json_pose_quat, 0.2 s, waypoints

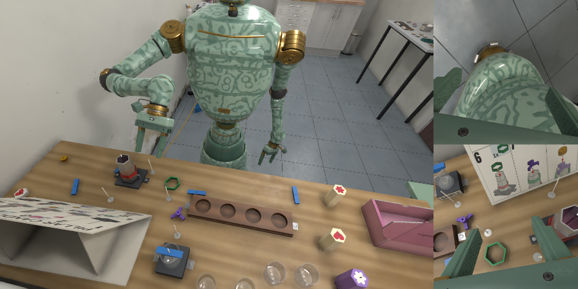R 537 -196 1023, 67 -9 -73, -13 -99 0, 66. L 39 289 473, 39 -18 -90, 61 -68 40, 110. Base. Camera 932 89 1522, -68 -10 -72, -18 98 3
{"right": {"position": [0.537, -0.196, 1.023], "rotation": [0.026, 0.929, -0.061, 0.364], "gripper": 0.066}, "left": {"position": [0.039, 0.289, 0.473], "rotation": [0.161, 0.905, 0.365, 0.150], "gripper": 0.110}, "base": [0.000, 0.000, 0.000]}

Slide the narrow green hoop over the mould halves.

{"right": {"position": [0.536, -0.170, 1.018], "rotation": [0.058, 0.917, -0.137, 0.369]}}
